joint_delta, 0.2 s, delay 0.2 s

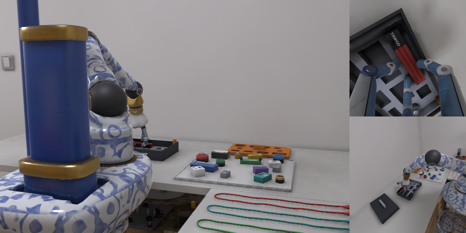R joints -48 56 -46 94 60 38 36, 614 155 38, 28 4 -96, 47 -87 10, 40, tips 0 -27 145, 27 15 146, -23 12 145. Torso joints 527. Base. Camera -862 -522 401, 93 32 -15, 33 -94 -1

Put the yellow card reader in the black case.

R500500500501500500500507t500496501i501501500m496503501 B500500500
